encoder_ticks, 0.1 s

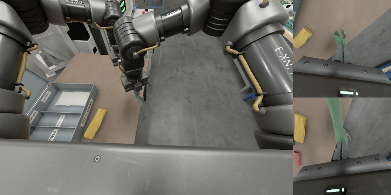R joints 111 -10 -104 101 -68 17 -7, 409 64 1063, -1 0 -100, 47 -88 0, 1. L joints 110 15 -117 88 -70 20 10, 570 149 1062, -1 0 -100, 47 -88 -1, 2. Torso joints 812. Base. Head 2 58. Camera 119 3 1493, 53 2 -85, 4 -100 0
3306,1934,859,3192,1270,2241,1969,1,3297,2215,722,3048,1255,2276,2162,2,812,0,0,2048,2072,2708

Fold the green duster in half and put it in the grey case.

3307,1934,861,3196,1269,2241,1973,0,3298,2216,723,3053,1255,2274,2165,0,812,3,0,2048,2073,2709
